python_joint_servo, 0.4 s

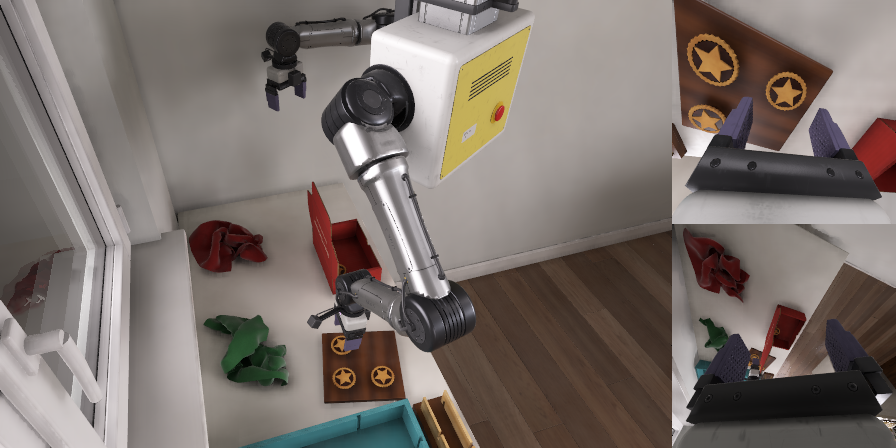R joints 75 19 -79 94 76 -96 73, 517 -27 448, 0 0 -100, 0 -100 0, 94. L joints -54 16 -10 115 -6 -58 82, 23 266 80, 5 9 -99, 86 -51 0, 71. Torso joints 685. Base. Camera -450 831 1117, 50 -55 -67, -74 -67 0
right.servo_j([1.306, 0.333, -1.386, 1.642, 1.326, -1.682, 1.272])
right.gripper.move(0.094)
left.servo_j([-0.946, 0.287, -0.183, 2.005, -0.101, -1.014, 1.423])
left.gripper.move(0.071)
torso.move(0.685)
base.move(0.000, 0.000, 0.000)

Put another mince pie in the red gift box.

left.servo_j([-0.881, 0.261, -0.192, 1.858, -0.108, -0.932, 1.417])
